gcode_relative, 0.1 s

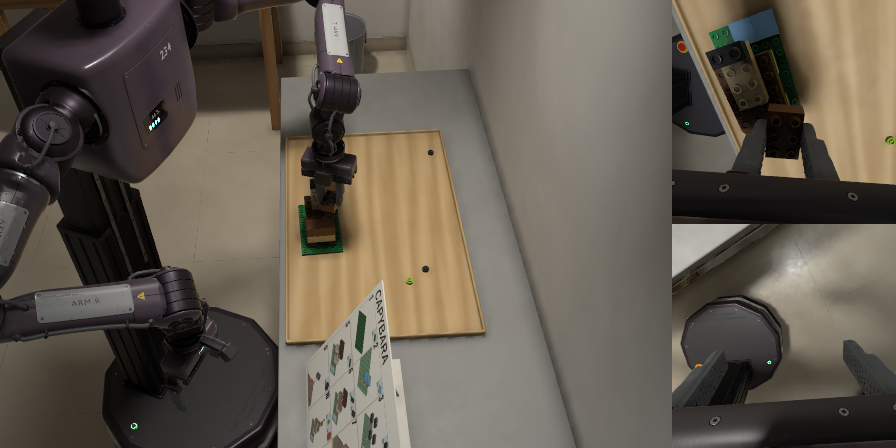R 305 -298 128, 0 0 -100, 0 -100 0, 110. L 365 199 147, 0 0 -100, 100 7 0, 31. Base. Camera 824 -846 1286, -27 63 -73, 93 37 -3

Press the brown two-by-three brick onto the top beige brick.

T2 G91 G1 X-10.5 Y7.5 Z3.7 A0.2 B-0.1 C6.0 S0.2
